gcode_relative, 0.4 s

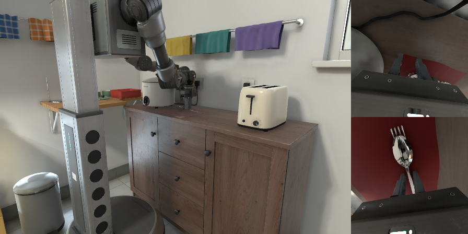R 574 -50 824, -1 1 -100, 100 -7 -1, 19. L 663 69 853, 0 0 -100, 6 -100 0, 35. Base. Camera -480 -952 1080, 70 68 -23, 70 -72 -1

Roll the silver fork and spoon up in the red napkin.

T1 G91 G1 X-0.1 Y-0.9 Z8.9 A-0.1 B-0.5 C0.0 S26.7
